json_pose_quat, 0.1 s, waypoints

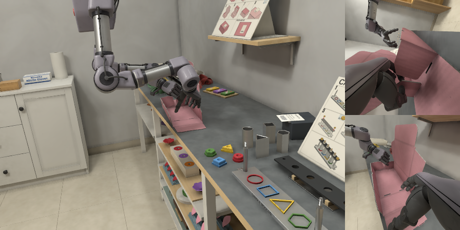R 328 -213 906, -33 32 -89, 71 71 -1, 91, tips 15 -7 124, 25 97 125, 5 101 125, -16 101 122, -39 99 105. L 392 105 843, 70 -20 -68, 0 96 -29, 0, tips 14 -37 107, 21 -49 109, 5 -45 63, -12 -43 56, -28 -41 51. Base. Camera 49 -1466 1318, 17 93 -33, 98 -21 -8
{"right": {"position": [0.328, -0.213, 0.906], "rotation": [0.220, -0.373, -0.897, -0.088], "gripper": 0.091, "thumb": [0.015, -0.007, 0.124], "index": [0.025, 0.097, 0.125], "middle": [0.005, 0.101, 0.125], "ring": [-0.016, 0.101, 0.122], "little": [-0.039, 0.099, 0.105]}, "left": {"position": [0.392, 0.105, 0.843], "rotation": [0.375, -0.058, 0.915, -0.136], "gripper": 0.000, "thumb": [0.014, -0.037, 0.107], "index": [0.021, -0.049, 0.109], "middle": [0.005, -0.045, 0.063], "ring": [-0.012, -0.043, 0.056], "little": [-0.028, -0.041, 0.051]}, "base": [0.000, 0.000, 0.000]}

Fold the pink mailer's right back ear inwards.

{"right": {"position": [0.368, -0.207, 0.896], "rotation": [0.254, -0.436, -0.858, -0.095], "gripper": 0.084, "thumb": [0.015, -0.003, 0.124], "index": [0.025, 0.095, 0.125], "middle": [0.005, 0.099, 0.125], "ring": [-0.016, 0.097, 0.122], "little": [-0.039, 0.096, 0.106]}, "left": {"position": [0.392, 0.105, 0.840], "rotation": [0.373, -0.058, 0.916, -0.133], "gripper": 0.001, "thumb": [0.022, -0.051, 0.100], "index": [0.020, -0.035, 0.098]}, "base": [0.001, 0.000, 0.000]}
